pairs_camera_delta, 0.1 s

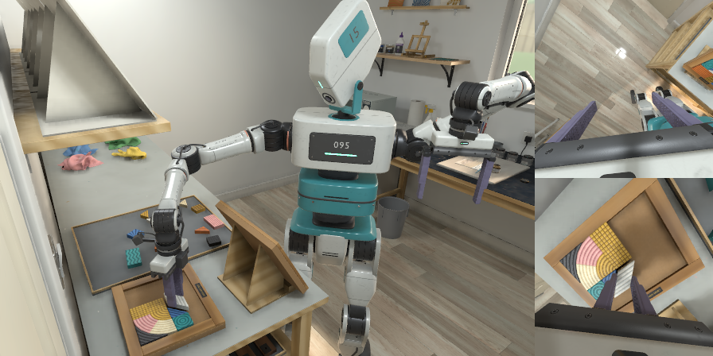R -267 347 1043, 0 91 41, 25 -40 88, 32. L 472 46 938, -1 91 41, -98 -9 17, 128. Base. Camera 804, 1 -91 -41

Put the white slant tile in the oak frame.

R: position x=+0 y=+5 z=+0 rotation rx=-0.1 ry=+0.3 rz=+0.2 grip=-10 | L: position x=+0 y=+0 z=+0 | base forward=+0 left=+0 turn_left=+0.0
